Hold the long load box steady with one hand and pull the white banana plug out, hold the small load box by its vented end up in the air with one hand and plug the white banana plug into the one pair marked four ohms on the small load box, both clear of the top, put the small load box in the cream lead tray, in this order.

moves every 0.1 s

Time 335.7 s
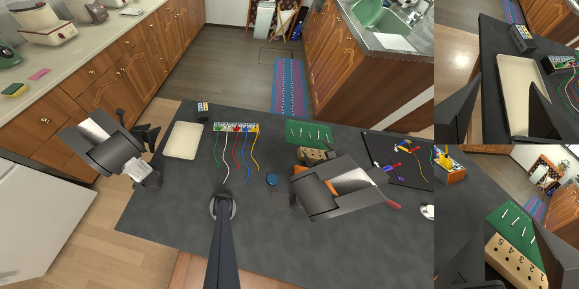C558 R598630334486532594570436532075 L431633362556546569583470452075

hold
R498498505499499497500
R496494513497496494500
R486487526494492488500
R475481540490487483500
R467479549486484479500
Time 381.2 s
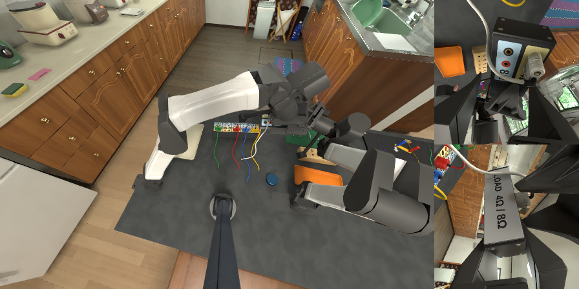C558 R562604349421495561474413459040 L557600342559574531513453587074

L508520515500501499500
L511534517499500501500
L512540517498500503500
L511543516498500504460
L508542513497500506460
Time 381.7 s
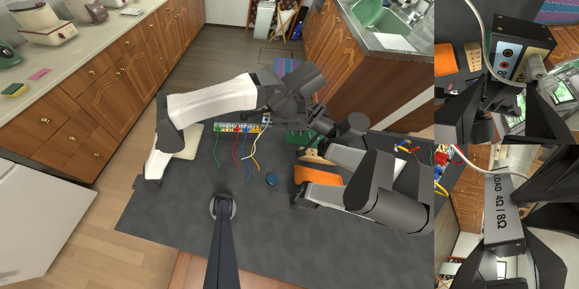C558 R564605351425495566475410465040 L560600346563570534510449586056

L505543507495501507460
L504541507495500507460
L503538511496498507472
hold
hold
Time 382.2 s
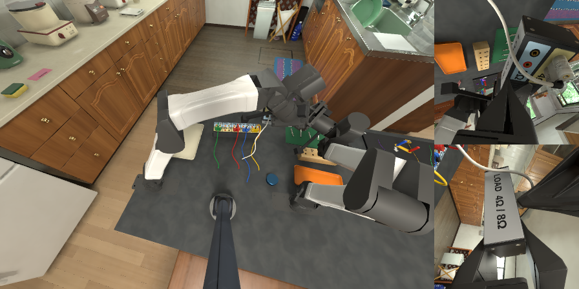C558 R566605354429495570472411464040 L561603343563572528515453587000

hold
L498517507500496505500
L494502497501496504500
L491494492501495505500
L488488490502494506500
L486484497503494505500
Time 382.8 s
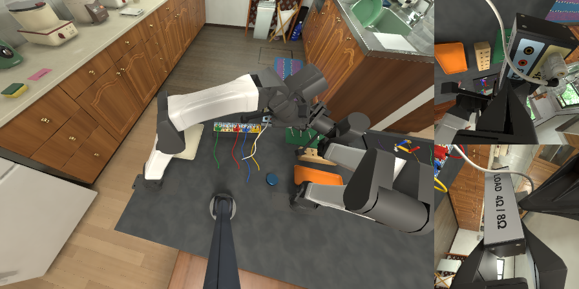C558 R564605351424494565474411462040 L560600341562573529514453587000

L483486505503495505525
L484492505501497506500
L487499503499499506540
L495509503498500505525
L502520504498501505529
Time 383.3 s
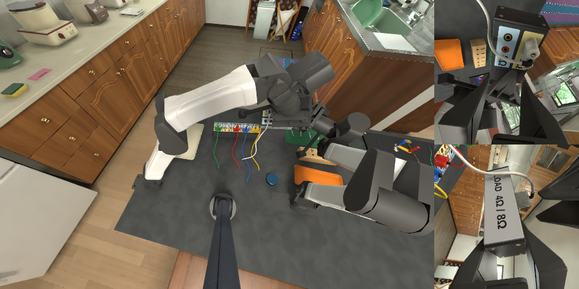C558 R563605350422495563475412461040 L557593341561572532512452587050

L504526505
L505526506
hold
L507517505
hold
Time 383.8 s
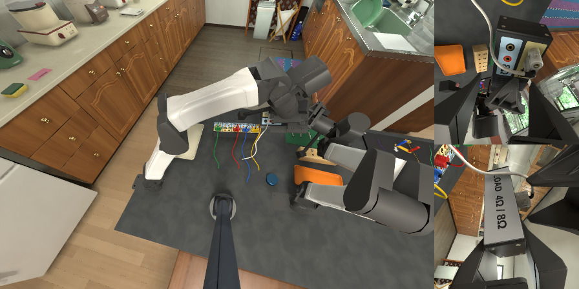C558 R563605350422495562475412461040 L556597342559575531513453587075

hold
L507512508498501501500
L507513511497501500500
L508513513
L507511513497500499500
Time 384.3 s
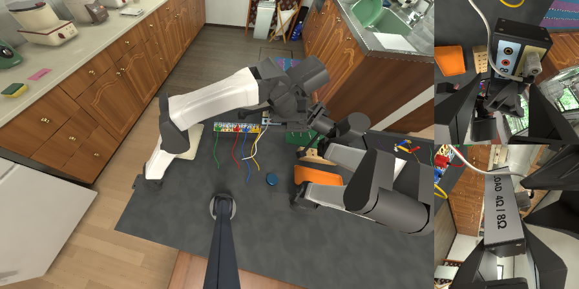C558 R563605350422495562475412461040 L557599344559575530513455588075

L508508510
L508507506499501499500
hold
hold
L508510504500501500500
L509515506
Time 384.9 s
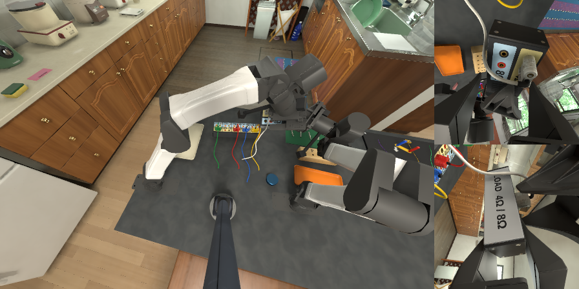C558 R563605350422495562475412461040 L557599345559575529513456589075

L511522507499501501500
L511529509499501503500
L511533510
L513533512
L512531510
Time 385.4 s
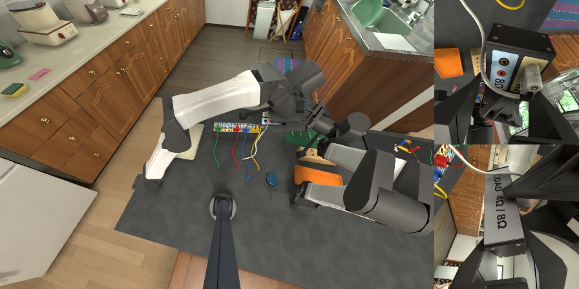C558 R563605350422495562475412461040 L559604346559576529513456589075

L511526509
hold
L508515505
hold
L506513504500501501460
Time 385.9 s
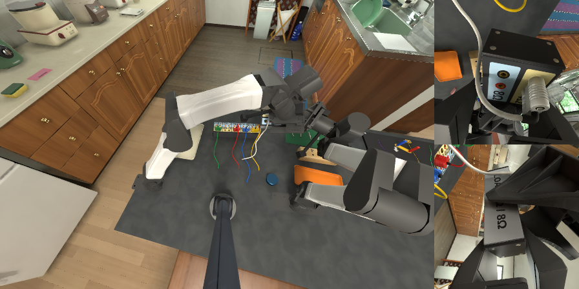C558 R563605350422495562475412461040 L560607347559576529513456589075

L505514504499501501460
L504514504499501502460
L504515501499501502490
L504515501499501502490
L504515501499501502490
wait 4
R498487499505499499500
R497489498504498499520
R497490497
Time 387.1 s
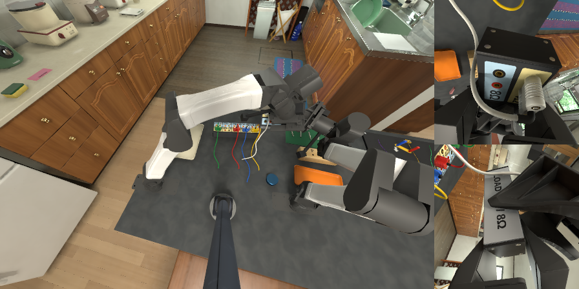C558 R563604350422495562475412460053 L561607348559575529513456589065

L504513502
hold
R498492498 L504503503500501499500
R503493498503498498500 L499487505502501494500
R510493498502499497500 L492473509504500490500
R519490496502500497500 L473475513503493489500
